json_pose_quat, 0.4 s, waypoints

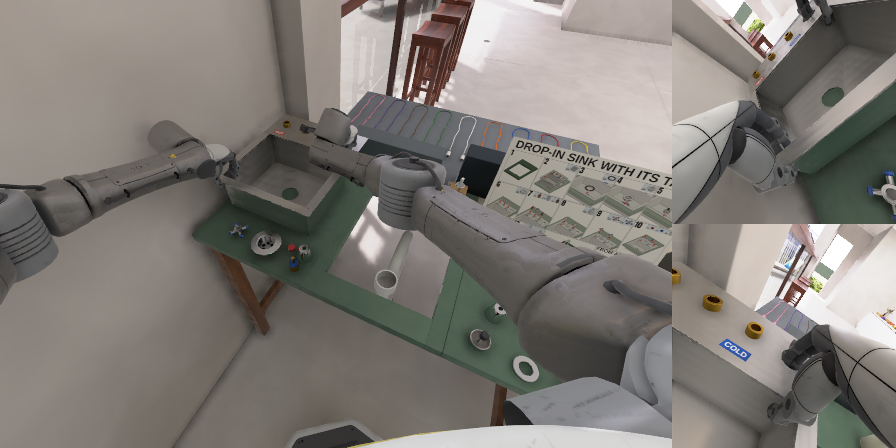R 909 -197 962, 17 0 -99, 80 -58 14, 45, tips 13 15 134, 26 78 136, 7 75 135, -11 44 71. L 841 165 972, 11 13 -98, -77 64 0, 22, tips 16 -33 134, 25 -71 135, 7 -71 135, -11 -44 71. Base. Head -12 50. Camera 134 -15 1559, 62 -13 -77, -21 -98 0
{"right": {"position": [0.909, -0.197, 0.962], "rotation": [0.039, 0.887, 0.454, 0.075], "gripper": 0.045, "thumb": [0.013, 0.015, 0.134], "index": [0.026, 0.078, 0.136], "middle": [0.007, 0.075, 0.135], "ring": [-0.011, 0.044, 0.071]}, "left": {"position": [0.841, 0.165, 0.972], "rotation": [0.080, -0.425, 0.901, 0.037], "gripper": 0.022, "thumb": [0.016, -0.033, 0.134], "index": [0.025, -0.071, 0.135], "middle": [0.007, -0.071, 0.135], "ring": [-0.011, -0.044, 0.071]}, "base": [0.000, 0.000, 0.000], "head": [-0.210, 0.872]}

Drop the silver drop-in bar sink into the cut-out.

{"right": {"position": [0.910, -0.196, 0.962], "rotation": [0.039, 0.886, 0.455, 0.075], "gripper": 0.018, "thumb": [0.018, 0.062, 0.119], "index": [0.023, 0.058, 0.130], "middle": [0.006, 0.059, 0.128], "ring": [-0.011, 0.044, 0.067]}, "left": {"gripper": 0.003, "thumb": [0.020, -0.072, 0.114], "index": [0.023, -0.047, 0.127], "middle": [0.006, -0.049, 0.125], "ring": [-0.011, -0.043, 0.067]}, "head": [-0.212, 0.870]}
